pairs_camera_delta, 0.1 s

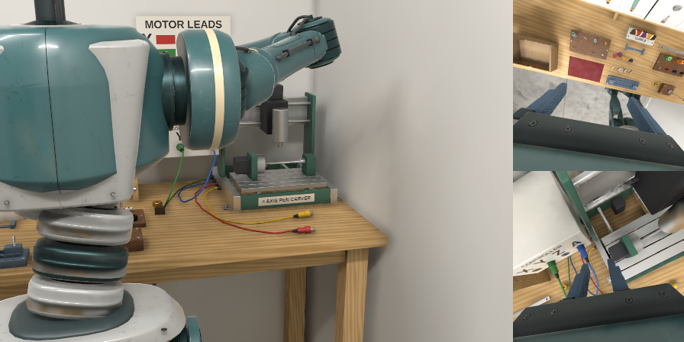R -88 -99 1472, 0 72 70, 100 2 -2, 33. L -759 -214 1064, 0 96 28, 97 -7 25, 110. Base. Camera 499, 1 -96 -28

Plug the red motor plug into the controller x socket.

R: position x=+19 y=+4 z=-18 rotation rx=+0.0 ry=+9.1 rz=+2.6 | L: position x=+0 y=+0 z=+0 | base forward=+0 left=+0 turn_left=+0.0
